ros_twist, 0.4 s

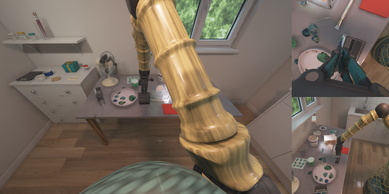R 782 -309 915, 12 -3 -99, -93 34 -12, 4. Base. Head -24 42. Camera 127 -35 1489, 68 -30 -67, -41 -91 0

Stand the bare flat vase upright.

twist: {linear: {x: 0.037, y: -0.012, z: -0.020}, angular: {x: 0.09, y: 0.25, z: 0.00}}
gripper: {position: 0.000}
cmd_vel: {linear: {x: 0.000, y: 0.000}, angular: {z: 0.000}}
head: {pan: 0.00, tilt: 0.00}
